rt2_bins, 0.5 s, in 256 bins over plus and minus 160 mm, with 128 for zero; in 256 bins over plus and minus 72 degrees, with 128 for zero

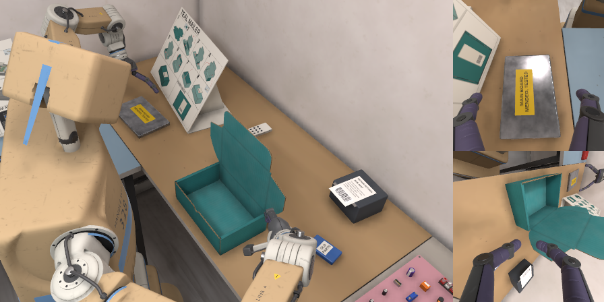R 435 -134 172, 11 74 -66, -5 67 74, 24, tips 0 -21 146, 0 20 147. L 196 587 75, 21 -51 -83, -92 -38 0, 126, tips 0 86 139, 0 -85 140. Base. Camera 138 -711 1019, 22 70 -68, 96 -27 3

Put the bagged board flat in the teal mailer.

0 128 128 128 128 128 128 206 128 128 128 128 128 128 131 118 88 127 128 128 0 128 129 128 128 128 128 128 128 128
